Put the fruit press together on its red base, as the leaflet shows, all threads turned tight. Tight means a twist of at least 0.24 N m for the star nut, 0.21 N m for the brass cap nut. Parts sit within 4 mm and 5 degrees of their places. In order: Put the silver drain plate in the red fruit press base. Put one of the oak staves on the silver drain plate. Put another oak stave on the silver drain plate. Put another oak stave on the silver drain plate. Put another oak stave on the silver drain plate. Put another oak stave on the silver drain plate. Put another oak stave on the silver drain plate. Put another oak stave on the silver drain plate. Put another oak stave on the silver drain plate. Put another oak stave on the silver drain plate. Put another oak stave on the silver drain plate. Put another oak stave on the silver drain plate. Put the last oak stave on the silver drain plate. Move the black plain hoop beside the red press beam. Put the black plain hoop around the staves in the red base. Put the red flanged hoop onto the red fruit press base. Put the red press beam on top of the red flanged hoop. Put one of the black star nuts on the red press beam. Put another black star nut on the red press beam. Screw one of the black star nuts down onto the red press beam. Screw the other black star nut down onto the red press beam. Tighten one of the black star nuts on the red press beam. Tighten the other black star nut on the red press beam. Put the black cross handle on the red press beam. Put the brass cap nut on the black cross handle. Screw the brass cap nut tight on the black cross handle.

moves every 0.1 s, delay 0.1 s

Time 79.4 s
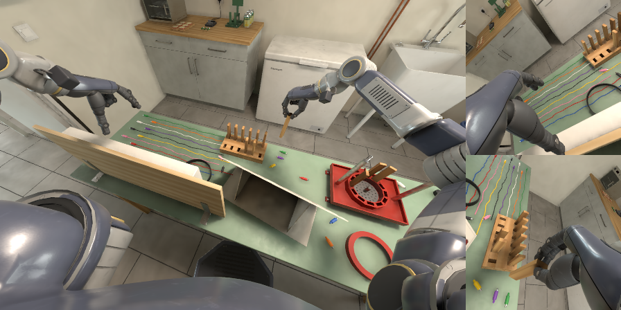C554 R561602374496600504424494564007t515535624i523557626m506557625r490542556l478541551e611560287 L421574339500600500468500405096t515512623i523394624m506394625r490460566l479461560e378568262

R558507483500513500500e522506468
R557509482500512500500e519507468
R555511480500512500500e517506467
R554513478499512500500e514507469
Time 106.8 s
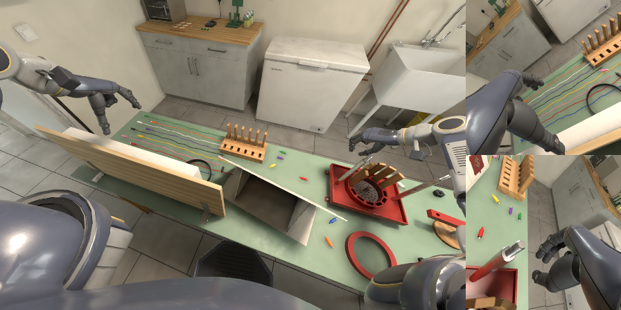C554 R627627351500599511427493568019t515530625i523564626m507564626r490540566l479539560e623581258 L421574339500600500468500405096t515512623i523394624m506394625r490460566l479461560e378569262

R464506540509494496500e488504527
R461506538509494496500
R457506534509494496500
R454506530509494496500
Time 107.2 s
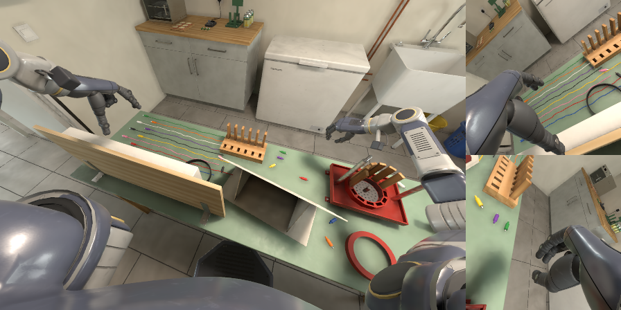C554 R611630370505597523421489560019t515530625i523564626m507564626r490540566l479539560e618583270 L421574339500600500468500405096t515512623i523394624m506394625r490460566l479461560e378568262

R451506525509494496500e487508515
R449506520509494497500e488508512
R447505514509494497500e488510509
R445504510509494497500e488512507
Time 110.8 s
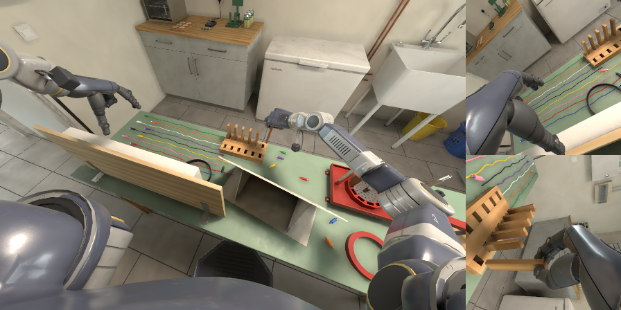C554 R549625386505580559407483531006t515536624i524557625m507557626r490541558l479540553e608589281 L422574339500600500468500405096t515512623i523394624m506394625r490460566l479461560e378569262

R551479480e519497473
R553482480r499501499l500501499e517498473
R553482479e515497475
R552483479e513497476
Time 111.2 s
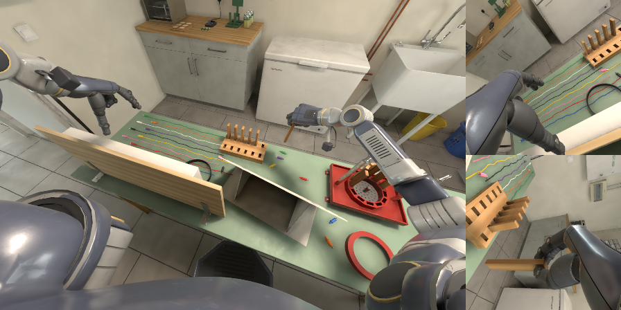C554 R571615378505580559407483531006t515536624i524557625m507557626r490542557l478541552e616588269 L421574339500600500468500405096t515512623i523394624m506394625r490460566l479461560e378569262

R552483478e511496477
R552484476499501500500e509496478
R551485475e508495479
R549487473e508494479
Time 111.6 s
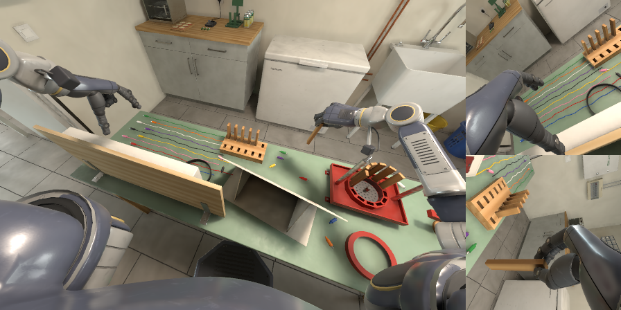C554 R593608368505581559407483532006t515536624i524557625m507557626r490542556l478542551e622586258 L421574339500600500468500405096t515512623i523394624m506394625r490460566l479461560e378569262

R549487471e507494480
R549488470e506494481
R548489468e506493482
R547490466500500500500e505493482
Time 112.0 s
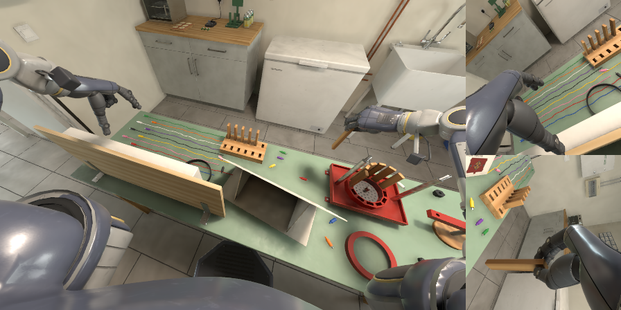C554 R615603356505581559407483532006t515536624i524557625m507557626r490542556l478542551e625584248 L421575339500600500468500405096t515512623i523394624m506394625r490460566l479461560e378569262

R546491465e504492483
R545492464e504491485
R543493462e504490486
R543494461e503490488
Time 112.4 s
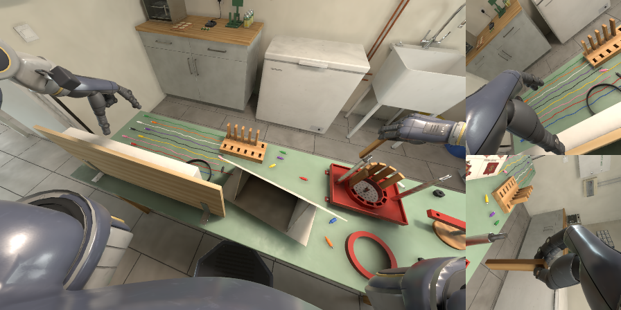C554 R636599341505580559407482532006t515536624i524557625m507557626r490542556l478542551e627581240 L421574339500600500468500405096t515512623i523394624m506394625r490460566l479461560e378569262

R543494462e504486492
R543498462e504485495
R542504463
R534519469
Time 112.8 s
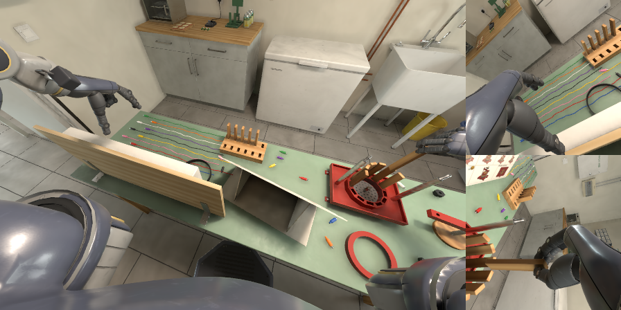C554 R655597325505580559407482532006t515536624i524557625m507557626r490542556l478542551e628576236 L421574339500600500468500405096t515512623i523394624m506394625r490460566l479461560e377569262

R522538479
R511551489
R504554496
R500548499e495514507
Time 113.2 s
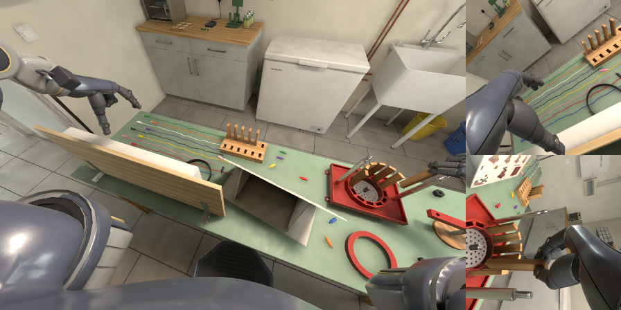C554 R666611315505580559407482532006t515536624i524557625m507557626r490542556l478542551e627578238 L421574339500600500468500405096t515512623i523394624m506394625r490460566l479461560e377569262

R499536499
R499521499
R499508499
R499501499
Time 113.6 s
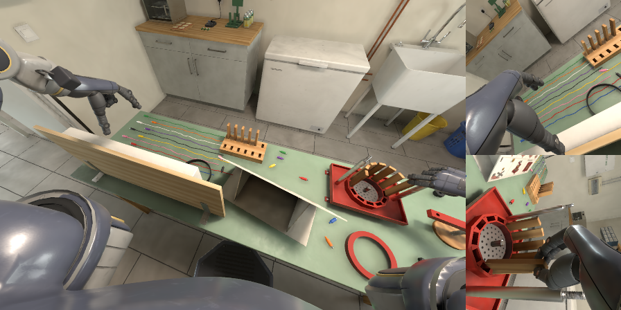C554 R666628315505581559407482532006t515536624i524557625m507557626r490542556l478542551e626583241 L421574339500600500468500405096t515512623i523394624m506394625r490460566l479461560e377569262

hold
hold
R498500501499499497500
R498500503499497494500
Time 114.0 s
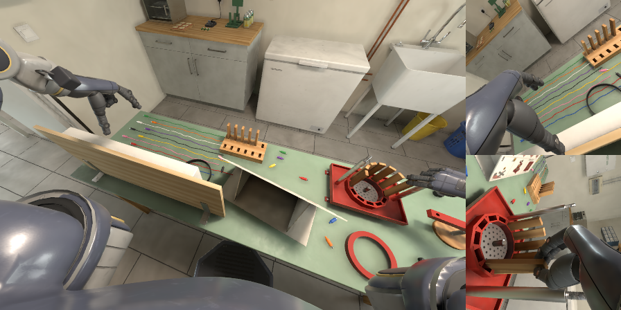C554 R666629315505581559407483532006t515536624i524557625m507557626r490542556l478542551e626583241 L421574339500600500468500405096t515512623i523394624m506394625r490460566l479461560e377569262

R498500502
hold
R499502499
R500504499
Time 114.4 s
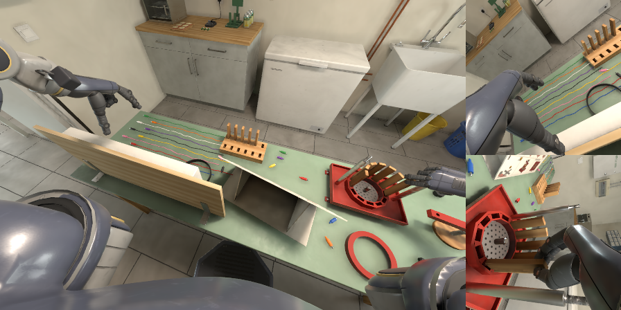C554 R666629316508581558405488530006t515536624i524557625m507557626r490542556l478542551e626584240 L421574339500600500468500405096t515512623i523394624m506394625r490460566l479461560e377569262

R500506499
R499506499500500499500
hold
hold
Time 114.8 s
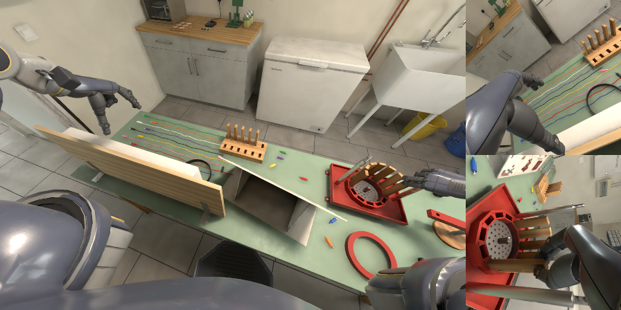C554 R665632316508581558405488529006t515536624i524557625m507557626r490542556l478542551e625584241 L421574339500600500468500405096t515512623i523394624m506394625r490460566l479461560e377569262

R500499499
hold
hold
R499504499
R499509499
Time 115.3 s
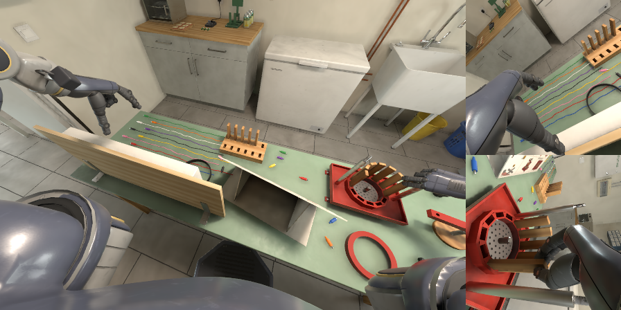C554 R666632316508581558405489530006t515536624i524557625m507557626r490542556l478542551e625585241 L421574339500600500468500405096t515512623i523394624m506394625r490460566l479461560e377569262

R499511499t504526489i497487495r500501499
R499509499
R499505499
hold
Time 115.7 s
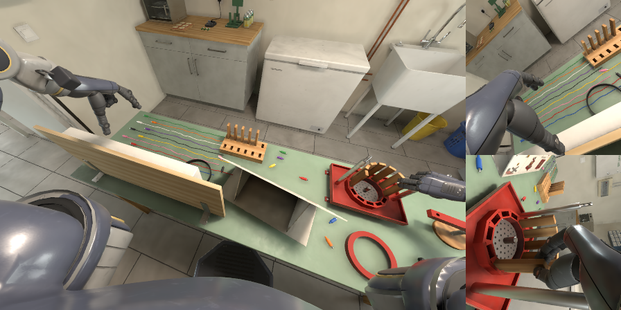C554 R666637316508581558405488530006t515536624i523557625m506557626r490543556l478542551e625586242 L421574339500600500468500405096t515512623i523394624m506394625r490460566l479461560e377569262

hold
Rt503520492i498490496m499490495
Rt501507498i499497499m500497499
Rt500499500i500501500m500501500
Rt500498500i500502500m500502500
Rt500497500i500503500m500503500
Rt500496500i500504500m500504500
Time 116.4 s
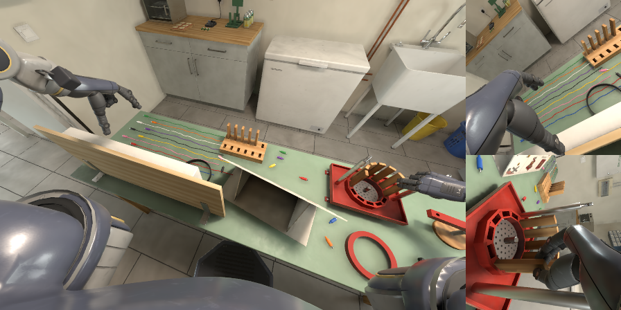C554 R666637316508581558405489530010t515533625i523559626m506559626r490543556l478542551e625586243 L421574339500600500468500405096t515512623i523394624m506394625r490460566l479461560e377569262

Rt500496500i500505500m500505500r500498504l500500503
Rl500499503
Rr500498507l501498506
Ri501501500l500499503
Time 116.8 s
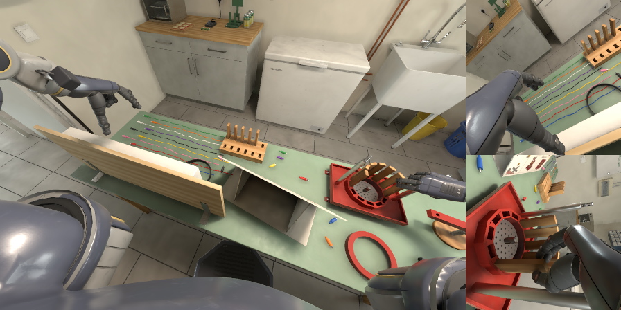C554 R666637316508581558405489530020t515529625i523564625m506564626r490541559l478541553e625586243 L421574339500600500468500405096t515512623i523394624m506394625r490460566l479461560e377569262

Rm500500499r500500504l500500503
Rr500500502l500500502
R500497500t500501500i500499500m500499500r500500502
R499484500r500500502
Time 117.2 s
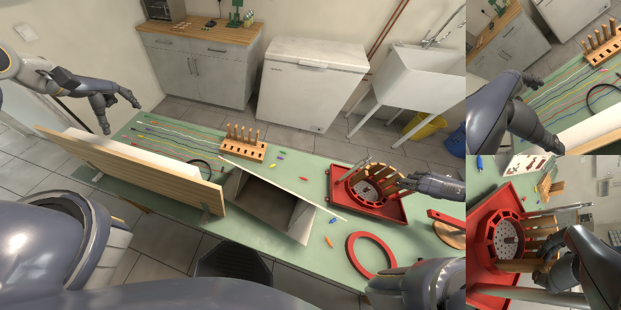C554 R666637316508581558405489530021t515529625i524565625m506564625r490541564l478540558e625586243 L421574339500600500468500405096t515512623i523394624m506394625r490460566l479461560e377569262

R497469502l501500501
R489459510499500500500e504490489
R479459521498500501500l501499501e504490494
R469474533497500501500e502496504
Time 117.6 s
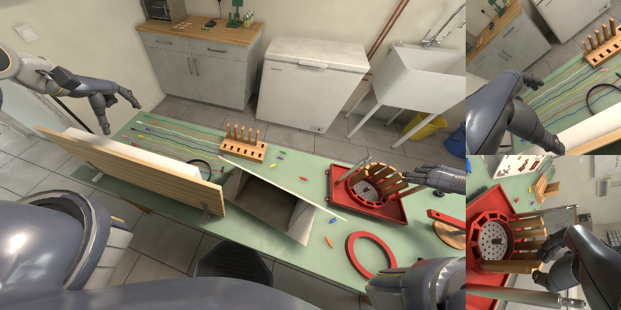C554 R664626318508581558405489530019t515530625i524564625m506564626r490540566l479540559e626584239 L421574339500600500468500405096t515512623i523394624m506394625r490460566l479461560e377569262

R463491542497500501500e499502512
R460501545497500500500
R460504545497500500500
R459504544497499501500
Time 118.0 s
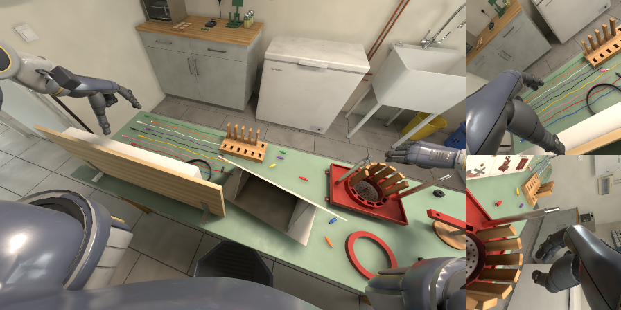C554 R649619335508584553405490530019t515530625i524564625m506564626r490540566l479539560e626583243 L421574339500600500468500405096t515512623i523394624m506394625r490460566l479461560e378568262

R459504543497499501500
R458505542497500501500e494498530
R457505541496500500500e492496529
R455504538496500500500e491497531
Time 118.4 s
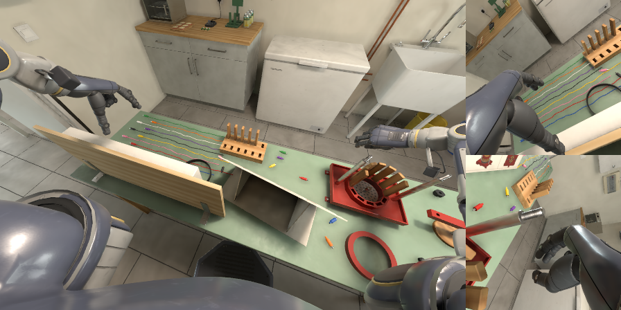C554 R631622354506587548405490530019t515530625i524564625m506564626r490540566l479539560e623584256 L421574339500600500468500405096t515512623i523394624m506394625r490460566l479461560e378569262

R453505535497500501500e489499530
R451506532497500501500e487499529
R449506529497500500500e486499529
R447506526497500500500e485500527
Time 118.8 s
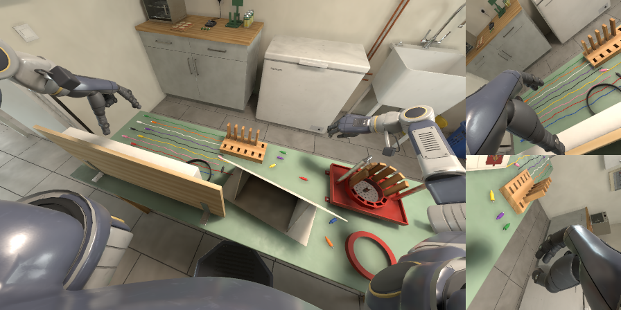C554 R610625370506590543405491531019t515530625i524564625m506564626r490540566l479539560e619583269 L421574339500600500468500405096t515512623i523394624m506394625r490460566l479461560e378569262

R445506522496500501500e484499526
R444506518496500501500
R443507516497500501500
R442507514497500501500
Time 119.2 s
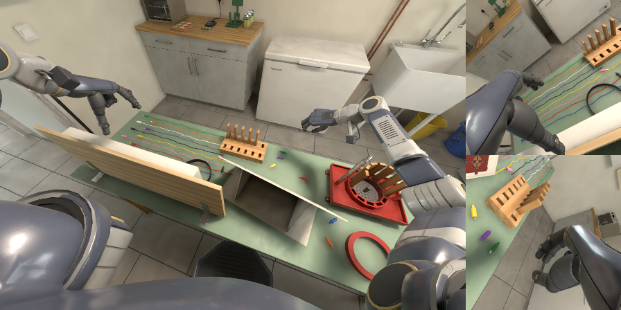C554 R586628380505593537405493531019t515530625i524564625m506564626r490540566l479539560e612582280 L421574339500600500468500405096t515512623i523394624m506394625r490460566l479461560e378568262

R442507512497500500500e479498524
R443507511497500500500e477495524
R443507511497500501500e472498525
R443507511496500501500e467498526
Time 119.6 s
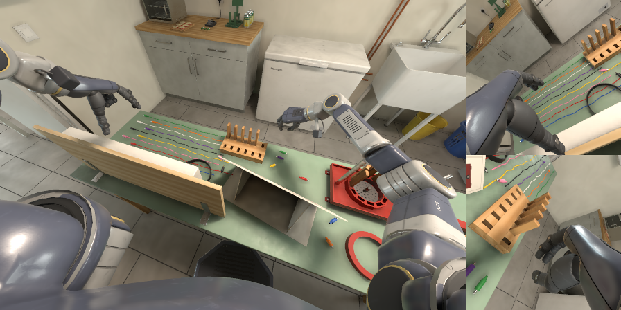C554 R561632386505595532405494532019t515530625i524564625m506564626r490540566l479539560e602582290 L421574339500600500468500405096t515512623i523394624m506394625r490460566l479461560e378569262

R445508511497500501500e465497525
R457509508498500501500
R471511505499500500500
R487507501
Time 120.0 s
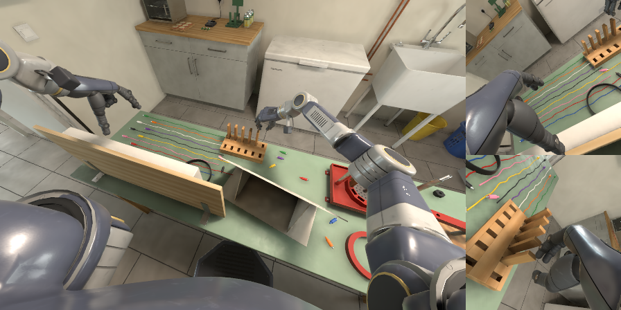C554 R538636391503596526405495532019t515530625i524564625m506564626r490540566l479539560e589581300 L422575339500600500468500405096t515512623i523394624m506394625r490460566l479461560e378569261

R497502499
hold
hold
R501499499
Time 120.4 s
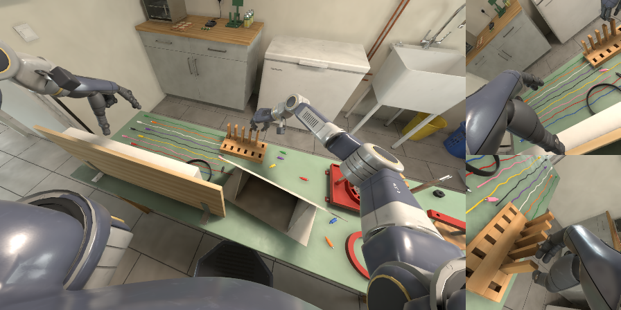C554 R534638392504596526405495532019t515530625i524564625m506564626r490540566l479539560e585582301 L422574338500600500468500405096t515512623i523394624m506394625r490460566l479461560e378569261

hold
R500502499
R501508499500500501500
R501513498
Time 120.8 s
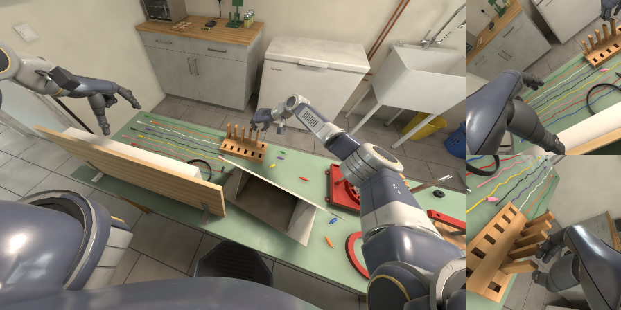C554 R534639392504596526405495532019t515530625i524564625m506564626r490540566l479539560e585582301 L421575339500600500468500405096t515512623i523394624m506394625r490460566l479461560e378569261

R501513498
R500509499t500506500i500495500m500494500
hold
Rt500506500i500494500m500494500
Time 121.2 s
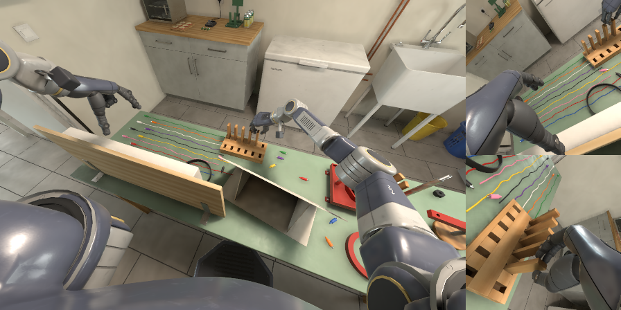C554 R534644392503597526405494532016t515531625i524563626m506562626r490540566l479539560e583585301 L422575339500600500468500405096t515512623i523394624m506394625r490460566l479461560e378569261

Ri500494500m500494500
Rt500504498i499498499m500497498
Rt501512496i499496498m499495497r500500498l500501498
Rt502520493i498494497m499493496r500500497l500500497
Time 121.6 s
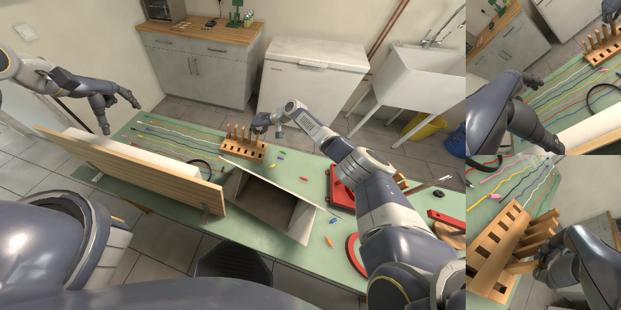C554 R534644392503596526405494532009t515533625i524557626m507557626r490540566l479539560e583585301 L422575339500600500468500405096t515512623i523394624m506394625r490460566l479461560e378569261

Rt502520493i498492497m499492496r500500497
Ri498491497m500491496r500500497l501500497
Rr500500497
R501491498r500500497l501501498
